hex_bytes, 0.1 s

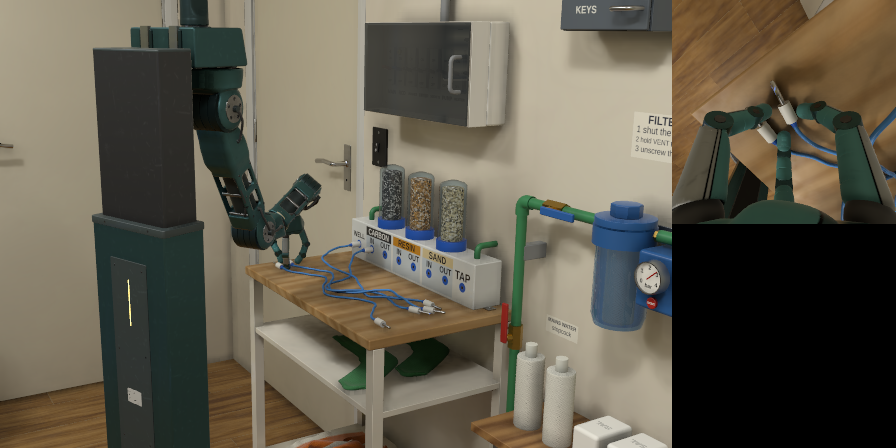R -132 642 2300, 2 99 15, 83 7 -56, 36, tips 0 -25 153, 23 13 153, -23 13 153. Base. Camera 662, 0 23 97, 100 0 0

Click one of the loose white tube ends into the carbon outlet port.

7FF801808800800800D3D8008008007EF7F68008127F6800800800800
